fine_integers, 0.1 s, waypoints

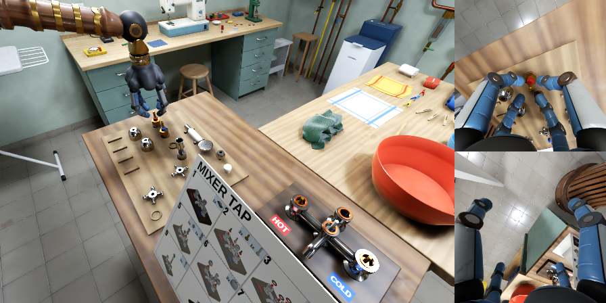R 557 -415 323, 0 0 -100, 0 100 0, 195, tips 0 -110 179, 109 0 179, 0 109 179, -109 0 179. L 482 776 87, 0 0 -100, 82 57 0, 42, tips 0 31 179, 31 0 178, 0 -31 179, -31 0 179. Base. Camera 439 43 569, 32 62 -71, 91 -41 4
55738,-41528,32298,1,-31397,32,19540,0,-10959,17893,10939,2,17899,0,10940,17898,-10939,2,17899,48210,77604,8666,14520,27854,-46,4244,0,3116,17923,3113,-20,17843,-2,-3088,17853,-3055,22,17857,0,0,0

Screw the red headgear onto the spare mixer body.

55752,-41574,32280,2,-31406,18,19540,0,-10955,17894,10935,2,17900,0,10935,17900,-10935,2,17900,48263,77557,5664,14610,27860,-56,4259,0,3113,17928,3149,-20,17858,-3,-3125,17869,-3094,13,17873,-5,-8,-3
